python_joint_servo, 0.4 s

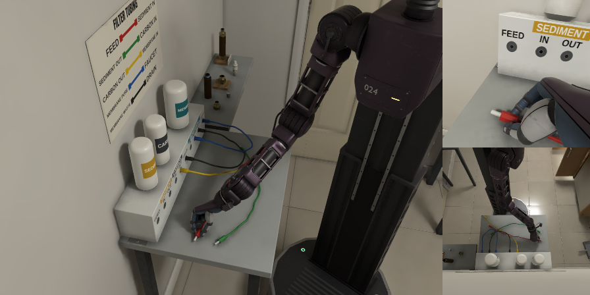R joints 3 12 -2 63 -34 -32 112, 469 -309 833, 51 17 -84, 32 -95 0, 4, tips 13 28 104, 13 51 105, 6 38 53, -9 36 47, -18 35 43. Torso joints 899. Base. Camera 984 239 1851, -56 -49 -67, -66 75 0
arm.servo_j([0.046, 0.210, -0.026, 1.098, -0.592, -0.550, 1.949])
arm.gripper.move(0.004)
arm.move_thumb(0.013, 0.028, 0.104)
arm.move_index(0.013, 0.051, 0.105)
arm.move_middle(0.006, 0.038, 0.053)
arm.move_ring(-0.009, 0.036, 0.047)
arm.move_little(-0.018, 0.035, 0.043)
torso.move(0.899)
base.move(0.000, 0.000, 0.000)

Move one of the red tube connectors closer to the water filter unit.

arm.gripper.move(0.018)
arm.move_thumb(0.014, 0.019, 0.104)
arm.move_index(0.012, 0.061, 0.105)
arm.move_middle(0.006, 0.039, 0.056)
arm.move_ring(-0.009, 0.033, 0.050)
arm.move_little(-0.018, 0.034, 0.046)
